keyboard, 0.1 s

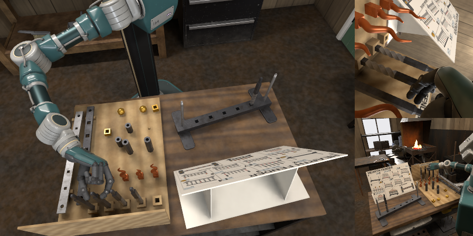R -251 659 166, 11 35 -93, 99 -1 11, 29, tips 15 25 124, 24 69 126, 6 69 125, -10 40 66, -22 39 60. Base. Camera 823, -3 85 53, 100 4 0

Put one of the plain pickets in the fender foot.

> f5
